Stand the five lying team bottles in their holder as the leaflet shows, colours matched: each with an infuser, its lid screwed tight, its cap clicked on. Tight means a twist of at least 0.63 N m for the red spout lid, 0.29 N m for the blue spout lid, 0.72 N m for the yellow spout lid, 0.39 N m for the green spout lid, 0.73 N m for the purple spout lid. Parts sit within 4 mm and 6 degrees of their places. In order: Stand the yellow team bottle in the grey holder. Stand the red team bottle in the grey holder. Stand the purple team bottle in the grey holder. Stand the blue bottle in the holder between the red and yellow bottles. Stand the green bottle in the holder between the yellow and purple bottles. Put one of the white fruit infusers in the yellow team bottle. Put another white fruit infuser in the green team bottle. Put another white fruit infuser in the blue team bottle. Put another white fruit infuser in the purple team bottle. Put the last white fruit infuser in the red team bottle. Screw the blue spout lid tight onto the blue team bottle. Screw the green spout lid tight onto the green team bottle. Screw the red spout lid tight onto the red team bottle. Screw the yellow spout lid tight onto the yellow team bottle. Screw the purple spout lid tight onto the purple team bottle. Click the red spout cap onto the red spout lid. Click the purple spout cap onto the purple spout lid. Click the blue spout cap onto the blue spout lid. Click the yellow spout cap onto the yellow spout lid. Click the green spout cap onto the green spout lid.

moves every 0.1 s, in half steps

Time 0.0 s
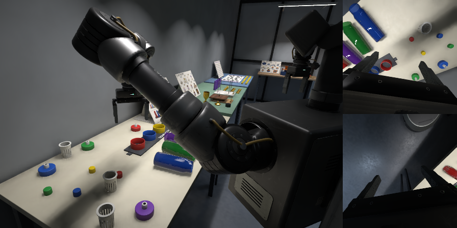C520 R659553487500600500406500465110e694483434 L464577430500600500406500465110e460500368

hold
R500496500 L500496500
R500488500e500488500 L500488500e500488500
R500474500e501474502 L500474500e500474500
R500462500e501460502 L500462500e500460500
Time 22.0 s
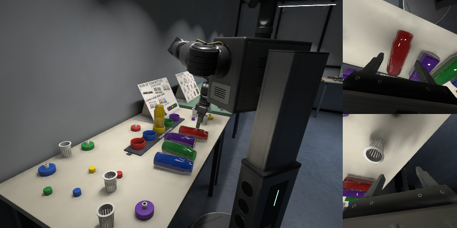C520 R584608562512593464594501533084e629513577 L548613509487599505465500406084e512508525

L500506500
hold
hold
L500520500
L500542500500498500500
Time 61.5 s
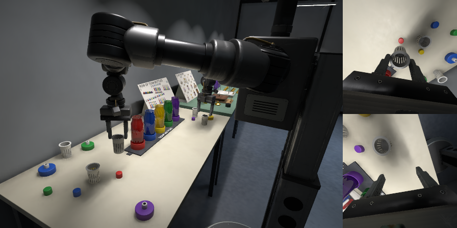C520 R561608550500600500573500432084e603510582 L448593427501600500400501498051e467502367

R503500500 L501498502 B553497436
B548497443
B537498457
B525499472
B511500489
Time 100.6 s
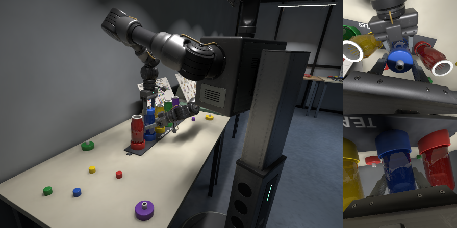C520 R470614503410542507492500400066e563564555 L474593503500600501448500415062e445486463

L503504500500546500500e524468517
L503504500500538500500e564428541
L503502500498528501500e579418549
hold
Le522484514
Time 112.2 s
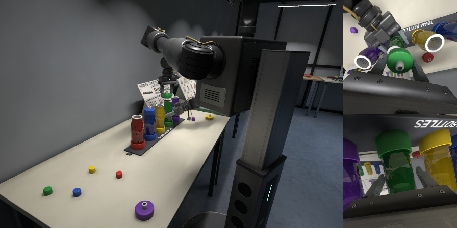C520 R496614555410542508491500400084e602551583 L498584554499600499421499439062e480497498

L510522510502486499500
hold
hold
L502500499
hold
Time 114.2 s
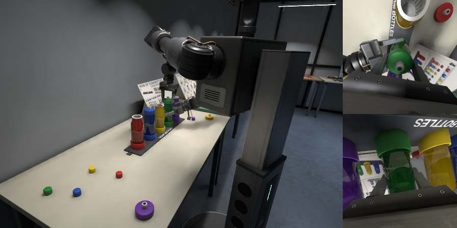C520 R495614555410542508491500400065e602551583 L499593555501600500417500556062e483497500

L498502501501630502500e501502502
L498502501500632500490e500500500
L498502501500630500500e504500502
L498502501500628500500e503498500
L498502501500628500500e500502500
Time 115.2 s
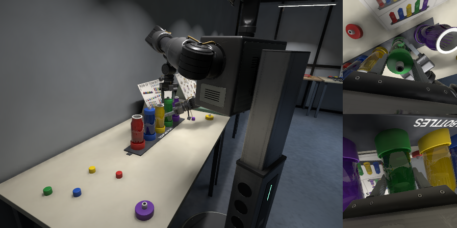C520 R495614555410542508491500400065e602551583 L499593555500600499595500532062e484497500

L501500502502630499500e497502500
L501500502502628499500e497500500
L500500500502628499500e500496500
L502500499502628499500e500498500
L502498499502628499500e496498498
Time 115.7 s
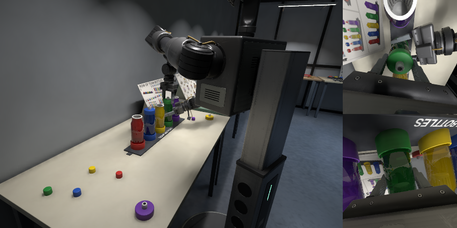C520 R495614555410542508491500400065e602551583 L499593555500600500570500429062e484497500

L500498500500628500500e500500500
L500498500499628498500
L502498499500626500500
L500498497502616499500
L500498497500600500500
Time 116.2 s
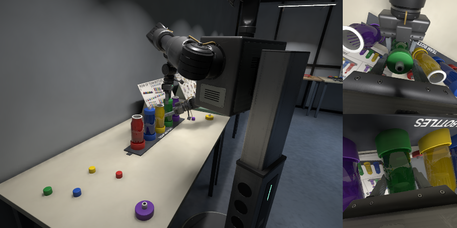C520 R495614555410542508491500400065e602551583 L500594555500600501470500405062e486493500

L499498498500560500500
L500498500500526500500
hold
hold
L500498500500498500511
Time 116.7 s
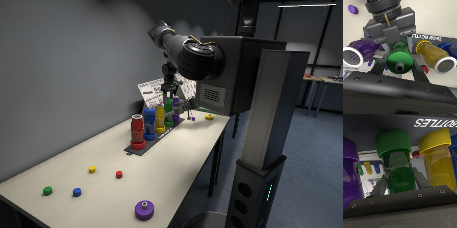C520 R495614555410542508491500400065e602551583 L500594555500600500446500416062e488491500

L500498500500490500500
L500498500500460500500
L500500500500426500500
L500502500500396500500
L498502501500380500500
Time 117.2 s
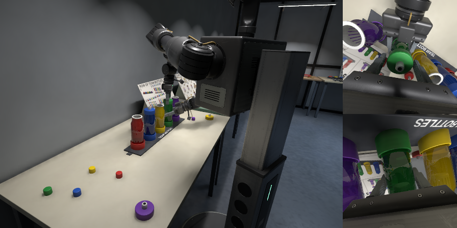C520 R495614555410542508492500400065e602551583 L500593555500600500498500400073e485494500

L498500501500374500500
R500502500 L500500500500372500500
L500500500500374500500
L498500501500374500500
L498500501500372500500
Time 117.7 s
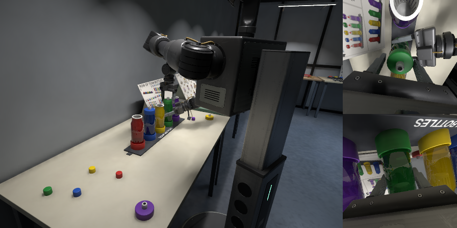C520 R495614555410542508492500400065e602551583 L499593555500600500589500454073e482502500

L498500501500372500500e498514501
L500502500500372500500e501506502
L500500500500374500500e504500502
L499500498500384500500
L497500500500402500472e500500500
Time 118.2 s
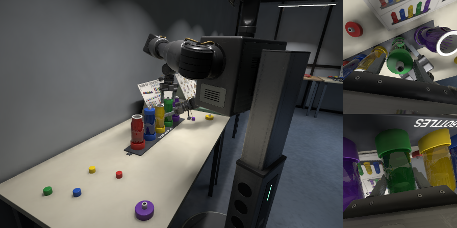C520 R495614555410542508492500400065e602551583 L499593555500600500584500554073e481505500

L497500500500442500500
L500500500500484500500
L500502500500528500500
L500502500500562500500
L500502500500586500500e511474502
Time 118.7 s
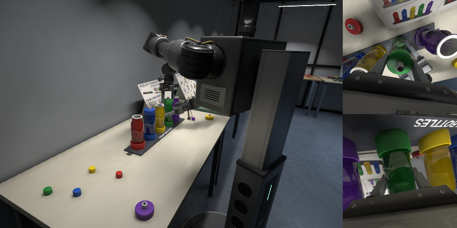C520 R495614555410542508491500400065e602551583 L499593555500600500589500545062e481503500

L500502500500600500500
L500502500500606500500
L500502500498606501500
L500502500498606501500e511486502
L499502498500604500500e504498502
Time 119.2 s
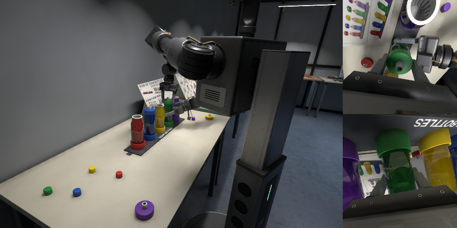C520 R495614555410542508491500400065e602551583 L500594555500600500591500458062e484497500

L499502498500596500500
L499502498498582501500e503498500
L499502498498562501500e501506502
L497502500498542501500
L497502500498532501500
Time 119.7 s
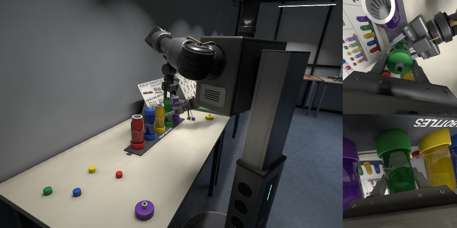C520 R495614555410542508491500400065e602551583 L500594555500600500553500415062e484497500

L497502500500530500500
L497502500498530501500e500502500
L497502500498530501500
L497502500498530501500
L497502500501528502500e501502502
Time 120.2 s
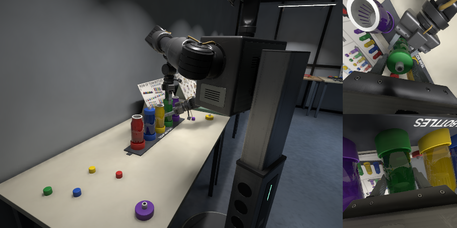C520 R495614555410542508491500400065e602551583 L500594555501600500529500404062e484497500

L497502500501530502500
L497502500498530501500
L497502500498534501500e501506502
L498502501500538503500
L497502500501542502500
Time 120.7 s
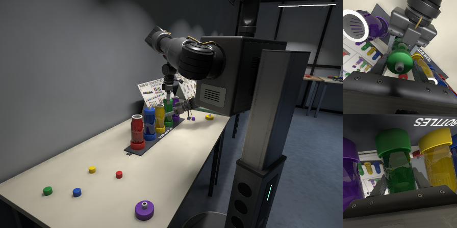C520 R495614555410542510489500401065e602551583 L500594555500600500503500400062e484497500

R500500500500500500500 L500500500500496500500
hold
hold
hold
hold
R498500501500504500519 L500500500502494499517
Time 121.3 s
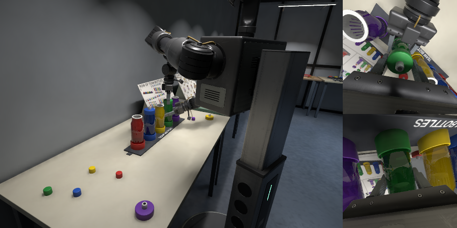C520 R495614555410542507492500400065e602551583 L500594555500600500505500400061e484497500

hold
hold
hold
R502498499 L500496500
R516492498 L500474500
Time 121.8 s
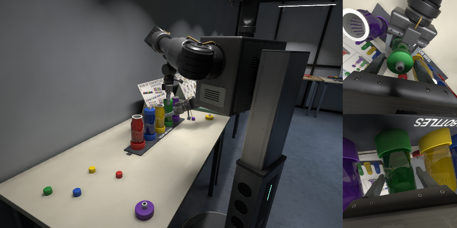C520 R495614555410542508491500400084e602551583 L500594555500600500507500400079e484497500

R538484498500502500500 L496448498500496500500
R571468496 L472432488500476500500
R599458491500506500500e582484518 L443434475500448500500
R602464491502520499500 L414458463500424500500
R585482491500532497500 L400488456499412498500
